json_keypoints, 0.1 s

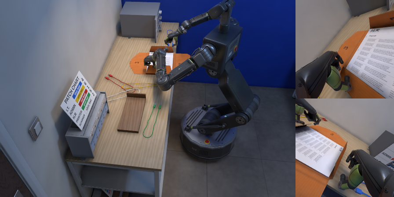R 513 -107 64, 2 24 -97, 83 54 16, 27, tips 16 18 107, 16 76 107, 6 44 74, -10 40 66, -22 39 59. L 498 217 46, 10 -3 -99, -100 1 -10, 28, tips 17 -17 107, 16 -76 108, 6 -44 74, -10 -41 66, -22 -39 60. Base. Camera -576 1599 1351, 45 -56 -69, -80 -60 -4
{"right": {"points": [510.5, -135.7, 180.9, 493.8, -119.4, 60.8, 532.9, -93.6, 68.2], "thumb": [16.2, 17.6, 106.6], "index": [16.2, 76.2, 107.4], "middle": [6.4, 43.9, 74.5], "ring": [-9.5, 40.0, 66.1], "little": [-21.5, 39.4, 59.3]}, "left": {"points": [486.4, 221.2, 164.9, 474.1, 217.4, 43.2, 521.9, 216.8, 47.9], "thumb": [16.9, -17.0, 106.5], "index": [16.3, -76.4, 108.0], "middle": [6.3, -43.6, 74.3], "ring": [-9.9, -40.6, 66.2], "little": [-21.8, -39.0, 59.7]}, "base": [0.0, 0.0, 0.000]}

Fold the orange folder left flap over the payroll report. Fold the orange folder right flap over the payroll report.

{"right": {"points": [560.9, -108.4, 178.1, 535.9, -90.3, 59.7, 576.7, -65.5, 64.6], "thumb": [16.2, 17.3, 106.2], "index": [15.6, 76.1, 107.6], "middle": [6.4, 43.9, 74.6], "ring": [-9.6, 40.2, 65.8], "little": [-21.4, 39.4, 59.4]}, "left": {"points": [486.2, 221.5, 165.4, 474.1, 217.9, 43.7, 521.6, 217.2, 48.3], "thumb": [16.0, -17.0, 106.5], "index": [16.3, -76.6, 108.0], "middle": [6.3, -43.6, 74.8], "ring": [-10.1, -40.8, 65.8], "little": [-21.3, -38.3, 59.7]}, "base": [-0.1, 0.1, 0.000]}
